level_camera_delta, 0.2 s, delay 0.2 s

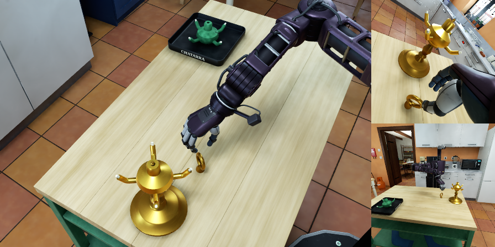R 37 722 523, -1 100 0, -93 0 -37, 28, tips 13 19 104, 18 60 105, 3 60 105, -11 61 102, -23 62 92. Base. Camera 836, 0 77 63, 100 1 0

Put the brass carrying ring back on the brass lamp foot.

R500521501500500500501t500500500i500501500m500500500l500500500 B500500500
